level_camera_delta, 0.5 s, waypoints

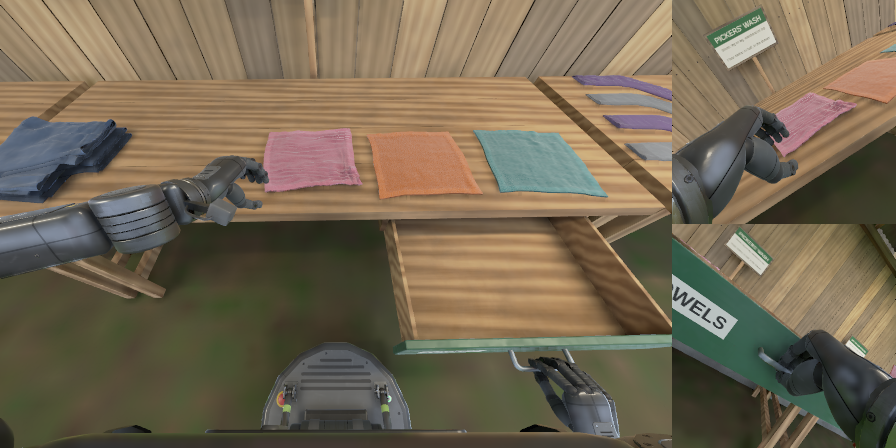R 427 566 16, 0 67 75, -1 -75 67, 0, tips 15 42 123, 21 53 125, 4 51 125, -12 57 121, -28 56 109. L -163 354 325, 29 89 36, -12 41 -90, 38, tips 15 -20 124, 21 -73 125, 4 -73 125, -13 -74 121, -27 -76 109. Base. Head 0 47. Camera 1262, 0 83 56, 100 0 0

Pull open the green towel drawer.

R500498480500501501500t504530484i499480490m501495498r500495498l502493497 L500500500500500500499t500500500i500499500m500500500r500500500l499500500 E501500
